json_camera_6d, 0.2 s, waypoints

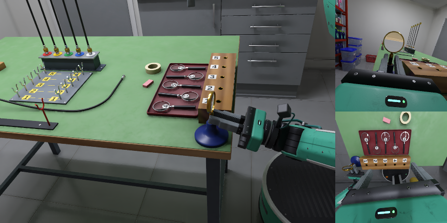R 68 -333 816, 10 80 59, 7 -60 80, 110. L 119 14 719, -94 -30 19, 33 -59 74, 18. Camera 517, -10 -80 -59
{"right": {"position": [0.068, -0.333, 0.816], "rotation": [-0.993, 0.040, 0.114, 0.067, -0.601, 0.797], "gripper": 0.110}, "left": {"position": [0.119, 0.014, 0.719], "rotation": [0.108, -0.754, -0.649, 0.333, -0.587, 0.738], "gripper": 0.018}}

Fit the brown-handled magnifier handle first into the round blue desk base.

{"right": {"position": [0.068, -0.333, 0.816], "rotation": [-0.993, 0.039, 0.113, 0.067, -0.600, 0.797], "gripper": 0.110}, "left": {"position": [0.119, 0.014, 0.719], "rotation": [0.107, -0.753, -0.649, 0.333, -0.588, 0.737], "gripper": 0.039}}
